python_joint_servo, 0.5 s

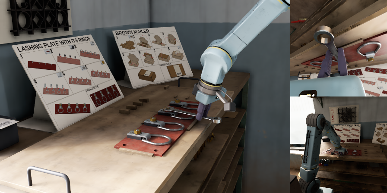R joints 23 17 13 121 -22 30 12, 504 -109 865, 28 -11 -96, 33 94 -1, 16. Torso joints 373. Base. Camera 256 816 1187, 41 -87 -26, -91 -42 -2
arm.servo_j([0.409, 0.300, 0.222, 2.107, -0.393, 0.530, 0.207])
arm.gripper.move(0.016)
torso.move(0.373)
base.move(0.000, 0.000, 0.000)

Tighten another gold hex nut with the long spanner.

arm.servo_j([0.497, 0.290, 0.278, 2.128, -0.344, 0.510, 0.068])
arm.gripper.move(0.000)
